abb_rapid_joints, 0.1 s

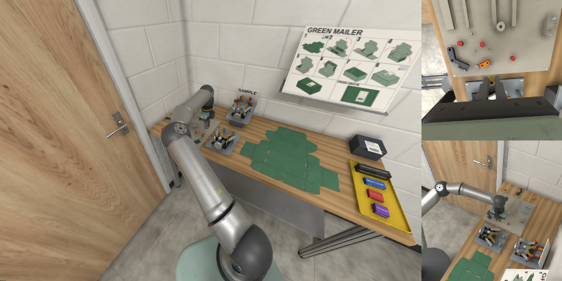R joints -23 66 -75 69 63 86 98, 672 -108 77, 1 0 -100, 66 -76 0, 13. Torso joints 480. Base. Head -21 44. Camera 10 121 627, 67 -26 -69, -36 -93 0
MoveAbsJ [-23.1,65.9,-75.1,68.6,62.5,85.7,97.7], vmax, fine, tool0;
g_MoveTo 12.6;
Set_torso [479.5];
Set_base [0.0,0.0,0.0];
Set_head [-20.9,43.9];

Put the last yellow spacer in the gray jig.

MoveAbsJ [-26.6,62.1,-77.3,80.5,60.1,83.2,90.3], vmax, fine, tool0;
g_MoveTo 0.4;
Set_head [-20.7,43.8];
